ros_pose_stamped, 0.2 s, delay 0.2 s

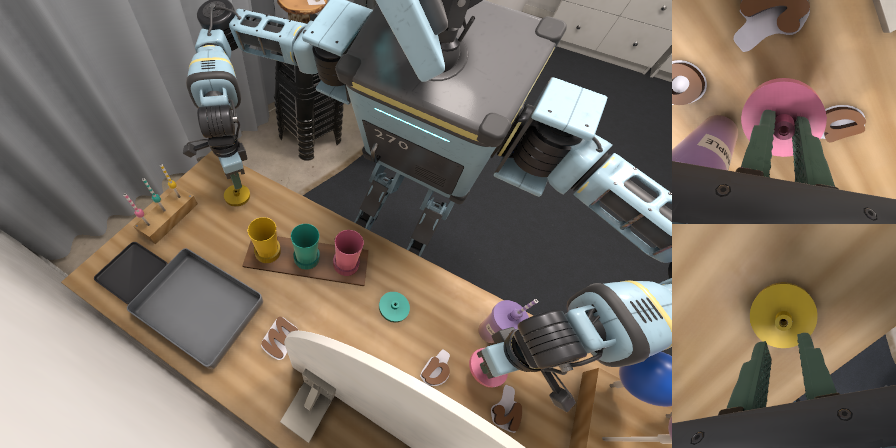R 339 -393 71, 0 0 -100, -50 -87 0, 26. L 419 374 92, 0 0 -100, 74 -67 0, 18. Base. Camera 720 159 814, -47 -27 -84, -55 84 4
right_pose: {position: {x: 0.3393, y: -0.3927, z: 0.0714}, orientation: {x: 0.966, y: -0.260, z: 0.000, w: 0.002}}
right_gripper: {position: 0.0258}
left_pose: {position: {x: 0.4191, y: 0.3744, z: 0.0919}, orientation: {x: 0.915, y: 0.404, z: -0.001, w: 0.001}}
left_gripper: {position: 0.0176}
base: {forward: 0.0000, left: 0.0000, turn_left: 0.000}

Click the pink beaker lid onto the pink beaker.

right_pose: {position: {x: 0.3394, y: -0.3929, z: 0.0714}, orientation: {x: 0.966, y: -0.260, z: 0.000, w: 0.001}}
left_pose: {position: {x: 0.4044, y: 0.2869, z: 0.1195}, orientation: {x: 0.915, y: 0.404, z: -0.001, w: 0.000}}
left_gripper: {position: 0.0133}
